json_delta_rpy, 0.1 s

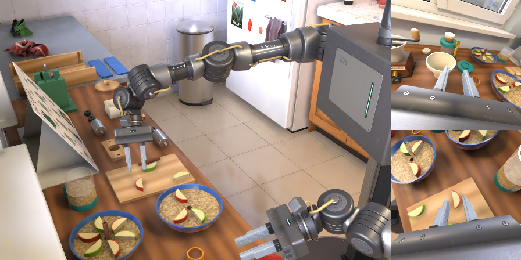R 735 -122 69, 3 59 -81, 100 -5 0, 31. L 569 333 142, 94 -8 -34, -9 -100 1, 31. Camera 822 928 816, -21 -83 -51, -97 25 -1

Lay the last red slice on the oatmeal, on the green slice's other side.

{"right": {"position": {"x": 0.3, "y": 1.5, "z": -3.4}}}
